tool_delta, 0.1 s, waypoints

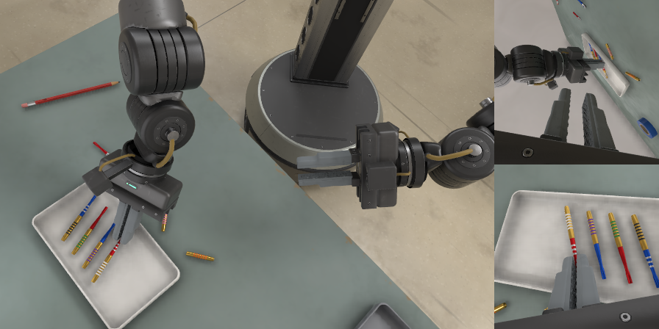R -121 609 156, -28 79 -54, -89 0 46, 3. L 142 495 224, -97 25 -2, 20 70 -68, 16. Camera 636, 10 90 42, 99 -11 0

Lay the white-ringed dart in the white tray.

R497500504500500500513 L500500500500501501500
